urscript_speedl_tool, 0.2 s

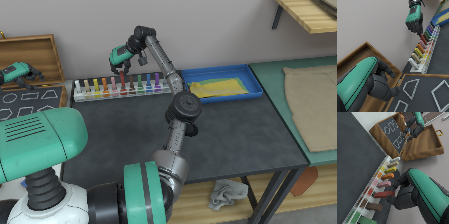R -187 677 885, -4 96 29, -99 0 -15, 2, tips 16 35 125, 15 61 125, 7 43 68, -10 41 60, -21 40 55. L -498 666 801, 29 88 37, -55 47 -69, 12, tips 15 -28 125, 16 -67 126, 6 -43 74, -10 -40 66, -22 -39 59. Base. Camera 1593, 1 72 70, 100 -1 0

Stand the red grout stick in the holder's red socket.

speedl(in_tool([0.002, 0.003, 0.002, -0.02, 0.06, 0.00]), a=5) # right
rq_move(255) # right
set_thumb([0.000, 0.000, 0.000]) # right
set_index([0.000, 0.000, 0.000]) # right
set_middle([0.000, 0.000, 0.000]) # right
set_ring([0.000, 0.000, 0.000]) # right
set_little([0.000, 0.000, 0.000]) # right
speedl(in_tool([0.000, 0.000, 0.000, 0.00, 0.00, 0.00]), a=5) # left
rq_move(223) # left
set_thumb([0.000, 0.000, 0.000]) # left
set_index([0.000, 0.000, 0.000]) # left
set_middle([0.000, 0.000, 0.000]) # left
set_ring([0.000, 0.000, 0.000]) # left
set_little([0.000, 0.000, 0.000]) # left
set_base([0.000, 0.000, 0.00])
